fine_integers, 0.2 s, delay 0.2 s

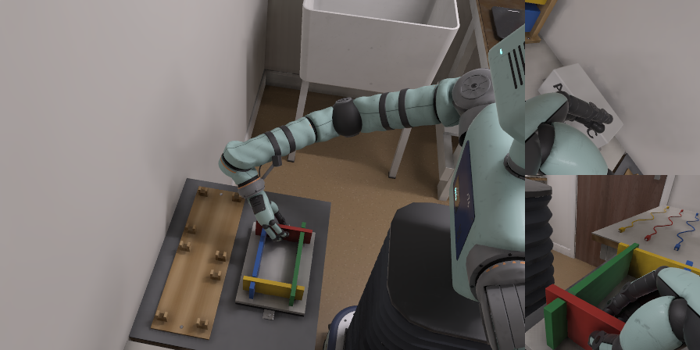R 423 -44 54, -60 -8 -80, -20 98 5, 7, tips 16 31 103, 19 52 104, 4 50 101. L 400 383 264, 65 -74 -15, -63 -64 44, 81, tips 13 10 103, 18 -89 104, 3 -89 105. Base. Camera 375 611 1032, 11 -63 -77, -98 -21 4
42342,-4419,5439,2687,-24812,214,750,1557,3120,10298,1859,5245,10397,425,5014,10150,39958,38274,26393,18817,-3739,13157,8060,1267,1028,10333,1784,-8897,10428,341,-8946,10527,0,0,0

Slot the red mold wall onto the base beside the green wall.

42389,-5299,10742,2501,-24853,57,2292,1352,2113,10397,1863,5790,10493,426,5724,10343,39921,38266,26415,18823,-3745,13158,8060,1267,1025,10334,1784,-8896,10429,341,-8945,10527,-13,0,0
